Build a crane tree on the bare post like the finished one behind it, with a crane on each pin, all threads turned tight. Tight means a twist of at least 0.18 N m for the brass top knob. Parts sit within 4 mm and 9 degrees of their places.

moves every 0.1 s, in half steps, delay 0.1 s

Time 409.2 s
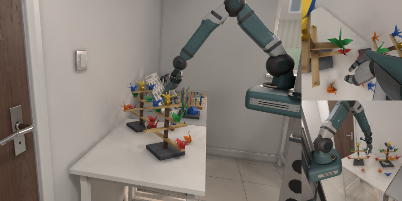C513 R531584544537591483415541533007t515532625i516563626m506544574e590455530

R574588498505488505500
R564580498505492503500
R548566499503494503500
R531550497
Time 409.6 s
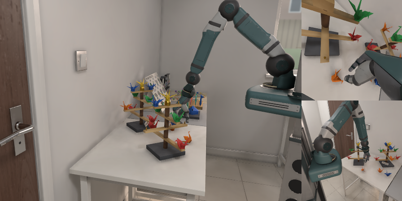C513 R546602543535593489411537528007t515532625i516563626m506544574e586460534

R516528500
hold
hold
hold
R502508498500498500500
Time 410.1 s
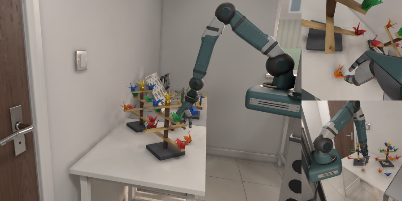C513 R548607543535593490411536528007t515532625i516563626m506544574e583463535

R507518497
R511526496500498500500
R511530496
R513532497
